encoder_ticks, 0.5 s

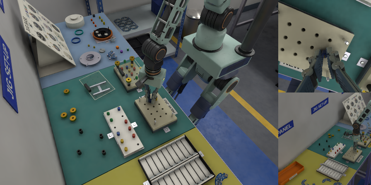R joints -15 27 -3 126 4 28 -27, 406 80 57, 0 0 -100, 58 -82 0, 11. Torso joints 353. Base. Camera 724 527 756, -32 -56 -77, -87 49 0
1880,2357,2010,3477,2088,2361,1744,11,353,0,0,2048

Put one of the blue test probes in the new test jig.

1880,2359,2011,3477,2089,2359,1744,27,353,0,0,2048
